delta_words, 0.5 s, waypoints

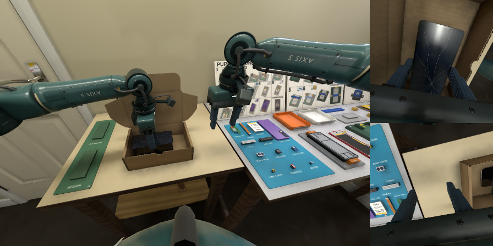R 123 246 313, 1 100 -1, -98 0 -21, 58. L -121 326 327, 1 100 0, 20 0 -98, 68. Base. Head 0 38. Camera 401, 0 61 79, 100 0 0

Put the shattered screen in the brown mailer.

R right 0 L left 3 down 51 near 1 tipaway 0 open 11 B500500500
